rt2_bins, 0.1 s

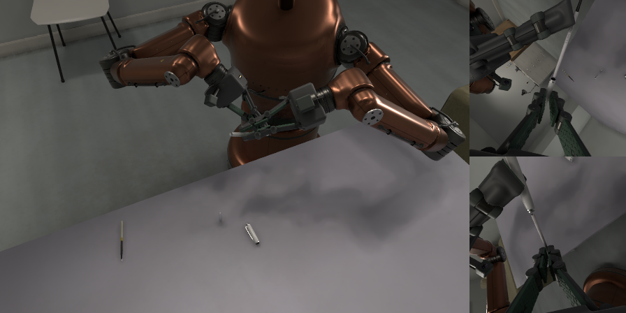R 566 66 876, 7 72 -69, 31 -67 -67, 4. L 663 56 955, 51 -79 -34, 64 61 -46, 10. Camera 1237 242 1585, -60 -23 -77, -36 93 -1

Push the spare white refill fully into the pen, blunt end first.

0 131 127 130 128 128 128 255 128 128 128 128 128 128 255
